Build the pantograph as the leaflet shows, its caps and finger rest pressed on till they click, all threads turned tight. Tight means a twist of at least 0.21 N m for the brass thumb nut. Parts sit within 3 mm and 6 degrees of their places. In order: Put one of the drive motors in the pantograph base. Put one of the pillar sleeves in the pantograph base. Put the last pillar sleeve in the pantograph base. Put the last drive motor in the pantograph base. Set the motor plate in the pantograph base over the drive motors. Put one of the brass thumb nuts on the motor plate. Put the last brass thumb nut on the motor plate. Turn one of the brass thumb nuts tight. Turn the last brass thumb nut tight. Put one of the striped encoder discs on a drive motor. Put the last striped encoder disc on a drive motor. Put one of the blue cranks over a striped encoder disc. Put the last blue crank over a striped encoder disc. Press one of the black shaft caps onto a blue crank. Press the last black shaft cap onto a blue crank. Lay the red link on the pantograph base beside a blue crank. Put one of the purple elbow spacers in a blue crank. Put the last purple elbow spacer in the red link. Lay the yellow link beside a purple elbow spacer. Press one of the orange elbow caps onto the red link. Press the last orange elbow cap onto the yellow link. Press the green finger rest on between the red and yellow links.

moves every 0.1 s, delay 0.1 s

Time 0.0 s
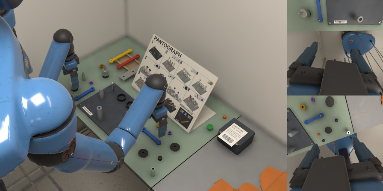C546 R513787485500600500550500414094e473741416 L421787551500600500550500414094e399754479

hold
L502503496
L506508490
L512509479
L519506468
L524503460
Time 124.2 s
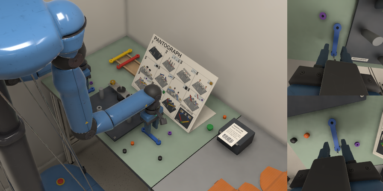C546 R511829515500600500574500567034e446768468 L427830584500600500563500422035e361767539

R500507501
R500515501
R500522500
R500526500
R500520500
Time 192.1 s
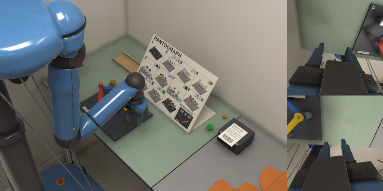C546 R494805506500600501583501445034e433766458 L418805601500600500566500425060e369767543

hold
hold
B500500501
B502496509
B505488525
B508481541
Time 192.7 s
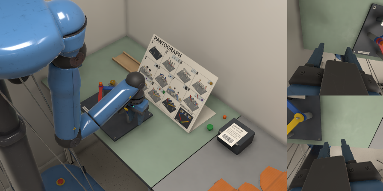C546 R495805509500600500585500448034e437766458 L416805602500600500569500428060e369767541

B511476553
B513472560
B514471564
B513473561
B511477552
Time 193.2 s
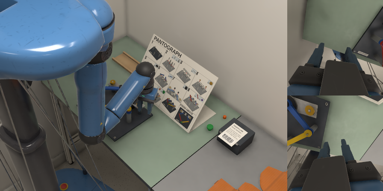C546 R505805526500600501595501468034e459766464 L407805598500600500584500445060e374767529

B508482540
B504490524
hold
hold
hold
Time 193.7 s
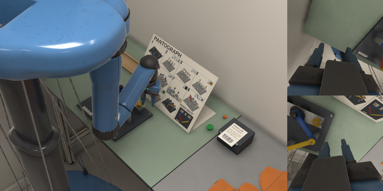C546 R507805533500600500597500476034e466766467 L404805597500600500588500452060e376767525

hold
hold
hold
hold
hold
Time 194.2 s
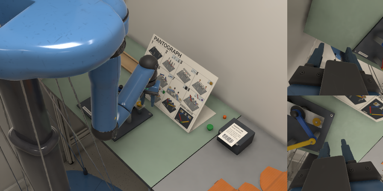C546 R507805533500600501597500476034e466766467 L404805597500600500588500452060e376767525

hold
R505500497501498500500
R514500493501496500500
R527500488502492499500
R538500483503488499500
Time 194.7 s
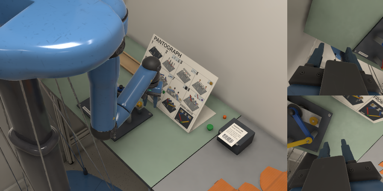C546 R513805530500600503599500483034e464766468 L403805597500600500588500452060e376767525

R544500479504486499500
R547500478504485499500
R548499478504485499500
R548500478504485500500
R549500479504485500500
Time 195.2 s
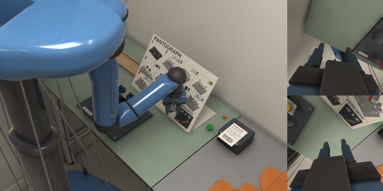C546 R538805517498599511599501511034e470767477 L403805597500600500588500452060e376767525

R550500480504486500500
R551500484504486500500
R552500489504486500500
R552499495503488500500
R552499503502490500500
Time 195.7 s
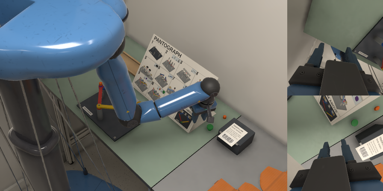C546 R566805510493598518593500536034e494765483 L404805597500600500588500452060e376767525

R550500513501492500500
R546501522501495500500
R540500529501497500500
R533500531
R527500530
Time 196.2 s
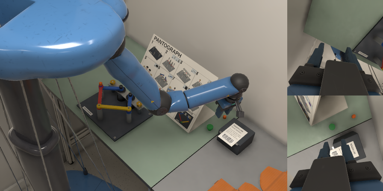C546 R590806522490598519589501545034e519754490 L404805597500600500588500452060e376767525

R523500529
R520500529
R516500530
R508501531
R501501530
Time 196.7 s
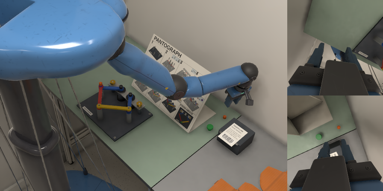C546 R600807540490598519589501545034e531743499 L404805597500600500588500452060e376767525

R497500522
R497499514
R498500507
hold
hold
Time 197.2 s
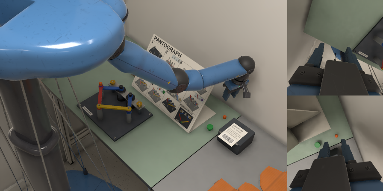C546 R599807545490598519589500545034e531742503 L403805597500600500588500452060e376767525

hold
hold
R500501500 L500502500
R500507500e500508500 L500507500e500508500
R500515499e499517500 L500515500e500517500
R500522499e499522500 L500522500e500521500
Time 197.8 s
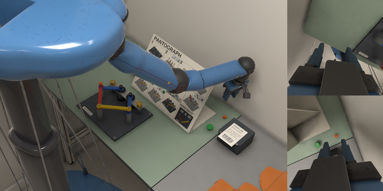C546 R599809545491598519589500545034e531745503 L404808597500600500588500452060e376771525

R500525500e500521500 L500526500e500521499
R500524501e500520500 L500524500e500520499
R500521500e500520500 L500521500e500520499
R500519500e500520500 L499520500e500520500
R500519500e500520500 L499519499e500520500
